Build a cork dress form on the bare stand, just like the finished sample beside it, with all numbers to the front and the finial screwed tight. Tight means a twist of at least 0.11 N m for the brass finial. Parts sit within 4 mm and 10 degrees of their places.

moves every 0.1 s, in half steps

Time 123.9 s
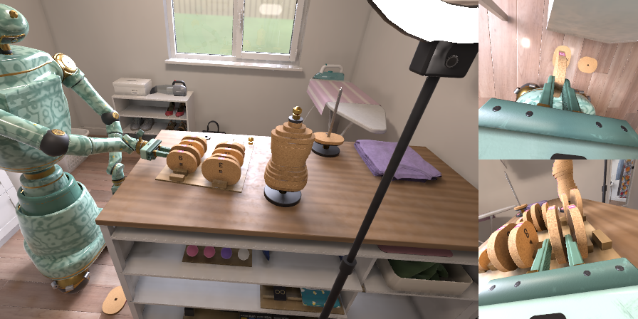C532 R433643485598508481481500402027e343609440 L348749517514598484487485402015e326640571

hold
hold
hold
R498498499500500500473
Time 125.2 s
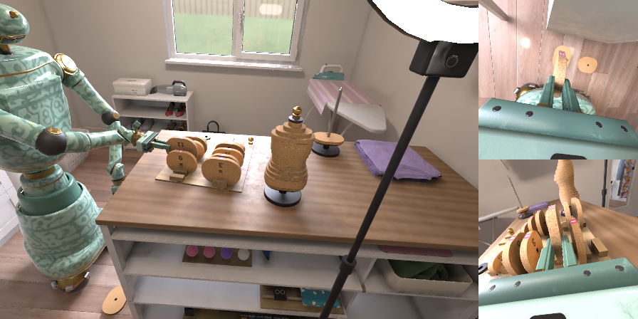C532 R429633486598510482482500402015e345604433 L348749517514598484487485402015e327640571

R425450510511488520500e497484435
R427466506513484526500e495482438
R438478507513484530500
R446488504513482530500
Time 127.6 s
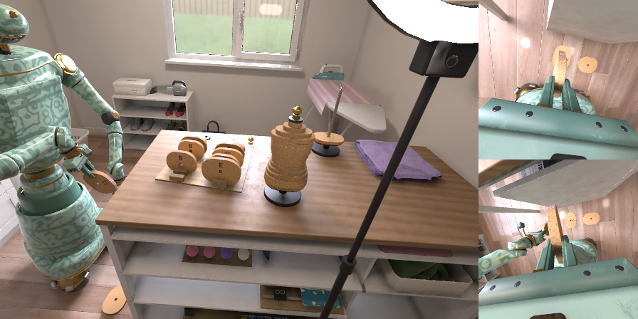C532 R349666466525595521496523403015e318606385 L347749517514598484487486402015e326640571

R492612494
R492610494497504501500
R493612492497504503500
R492612494497504503500
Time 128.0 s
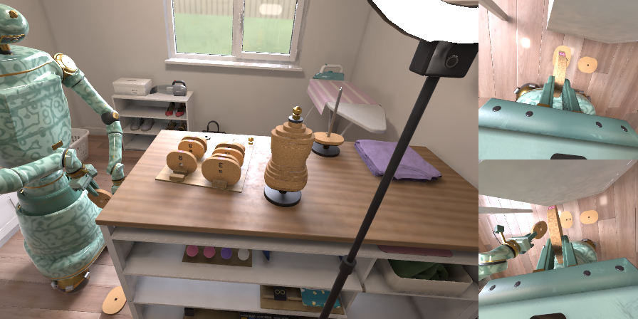C532 R348690465523596518494520402015e314617389 L347749517514598484487486402015e326640571

R492612494
R492612494497504501500
R494610493497504503500
R494612493497504503500
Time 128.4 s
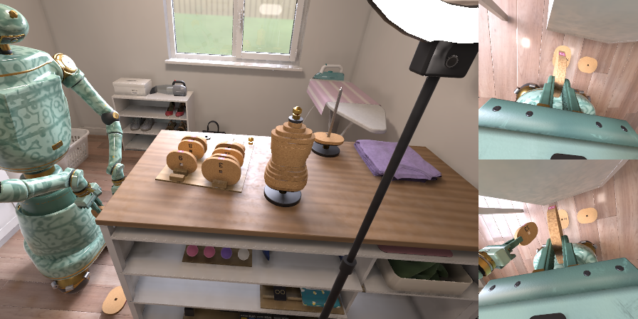C532 R346715463521597515491517402015e311627396 L347749517514598484487486402015e326640571

R492612494497504501500
R492610494497504501500
R494608495499504502500
R494600495499504502500
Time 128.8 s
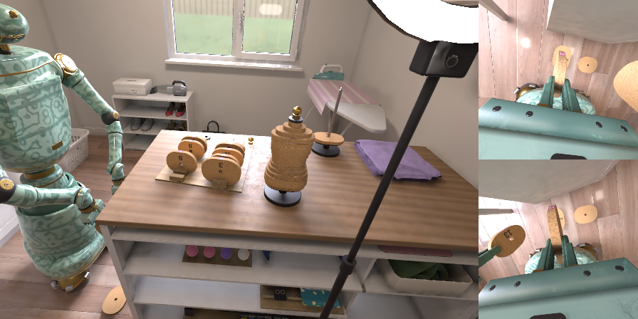C532 R344739462520597513488515402015e309635408 L347749517514598484487486402015e326640571

R495586496497504501500
R499550497
R501516498
R501500498
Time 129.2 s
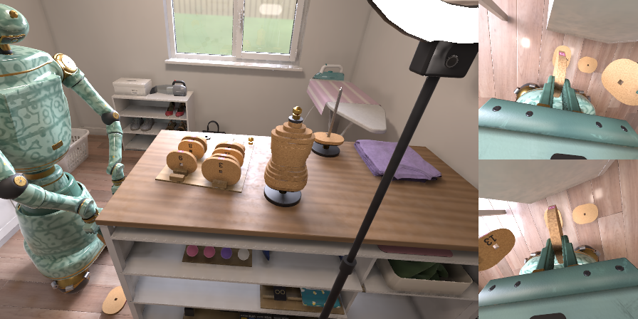C532 R343751461519597512487514402015e308640418 L348749517514598484487485402015e326640571

hold
hold
R500504500 L497504501
R497514501e504514500 L497514501e499516502
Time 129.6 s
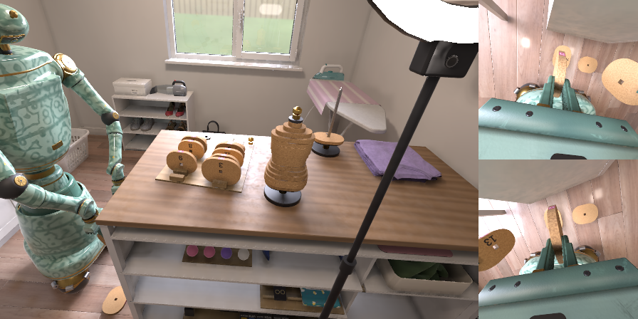C532 R343752461519597512487514402015e308640418 L347750517514598484487485402015e326640571

R497524501499500502500e505528494 L497524501e502530505
R499534502e505540489 L497534501e505540509
R500540500e504544491 L500540500500500500500e506544507
R498548499e502548495 L500546500e504548502
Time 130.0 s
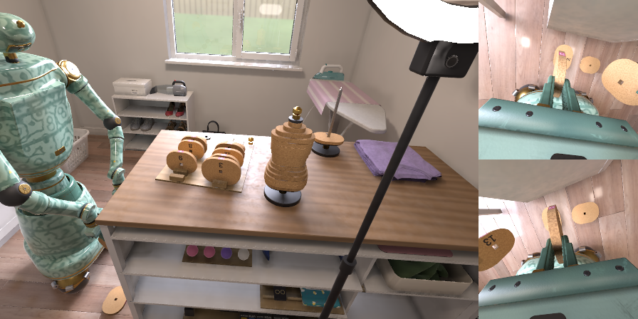C532 R343760461518598511487514402015e309647417 L347758517514598484487486402015e327648572

R500552500e502550501 L500552500e503550497
R499550502e503550499 L498550499500500500500e503548499
R499544502e503546493 L498544499e505548504
R498540499e503546488 L497542501e506548507
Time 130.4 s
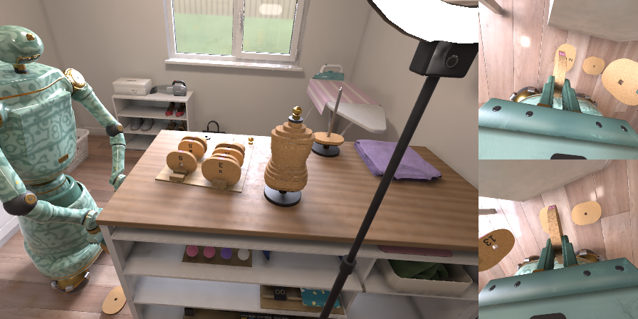C532 R342770462518598511487514402015e309658417 L346769517514598484487486402015e328659572

R500540500e505546489 L500540500500500500500e506546507
R500540500e505546489 L500538500e507546508
R500540500e505546489 L500540500e507546508
R498544499e504548491 L499544502e506548505
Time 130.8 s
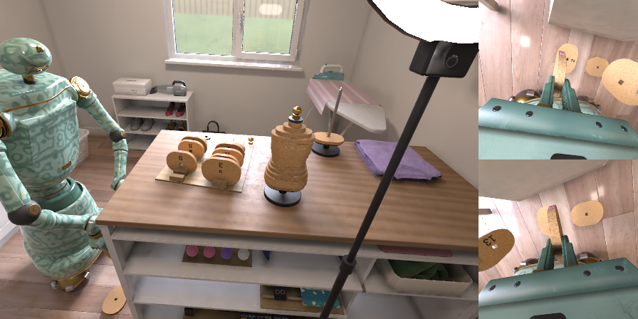C532 R342779461518598511487514402015e311668415 L346778517514598484487486402015e329669573

R500542500502500501500e502548490 L500542500e506548507
R500540500e502548490 L500540500e506548507
R500540500500500500500e505546489 L500540500e506546507
R500540500e504546491 L500542500e506546507
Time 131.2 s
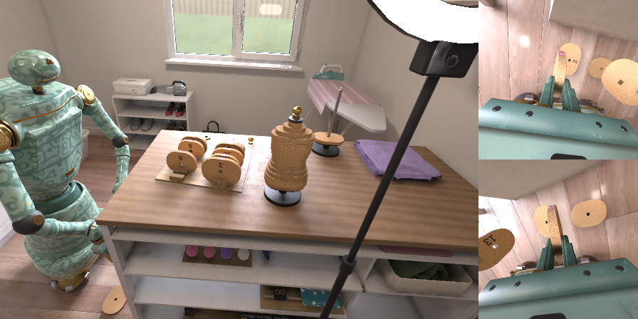C532 R342789461518598512487514402015e311678413 L346787517513598484487486402015e331679574

R500542500e503546493 L500542500e505546504
R498540499e502546490 L497538501e506546507
R500538500e502546490 L500538500e505546509
R500540500e503546493 L500542500e505546504
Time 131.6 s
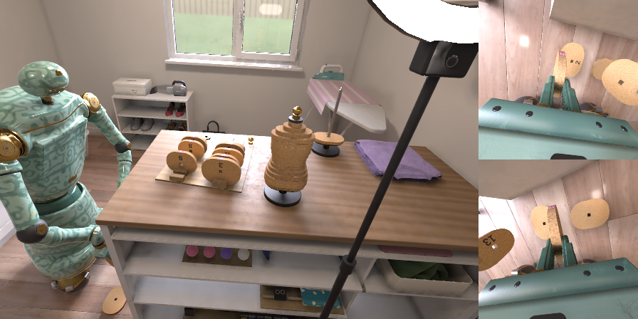C532 R342797461518598512487514402015e312688411 L346796517513598484487486402015e332689576

R502540501e503546493 L500540500e505546504
R500538500e504546491 L500538500e506546507
R500538500e502546490 L500538500e506546507
R503540499e502546492 L502540501e504546506
